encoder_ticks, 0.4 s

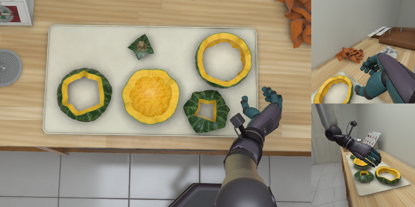R joints -40 34 -23 138 50 -44 54, 489 13 191, 69 18 -71, 36 -93 12, 42, tips 15 19 124, 21 75 125, 4 76 125, -12 76 122, -27 78 109. Torso joints 765. Base. Camera 246 274 1425, 17 1 -99, 3 -100 0
1594,2437,1783,3616,2611,1547,2665,42,15,19,124,21,75,125,4,76,125,-12,76,122,-27,78,109,765,0,0,2048

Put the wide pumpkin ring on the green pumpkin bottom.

1766,2455,1788,3619,2165,1507,2741,42,15,18,124,21,75,126,4,76,125,-12,76,122,-27,78,109,765,0,0,2048
